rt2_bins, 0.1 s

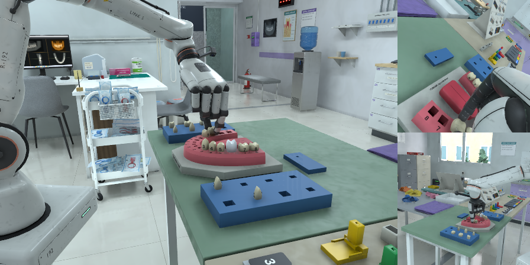R 508 275 76, 2 -1 -100, 64 -77 2, 8, tips 21 46 176, 22 87 178, 9 64 89, -15 61 80, -32 60 73. Base. Camera 571 -543 301, -12 95 -28, 99 12 -2

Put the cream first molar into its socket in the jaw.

0 128 128 127 128 128 128 255 128 128 128 128 128 128 128 128 128 128 128 128 128 128 128 128 128 128
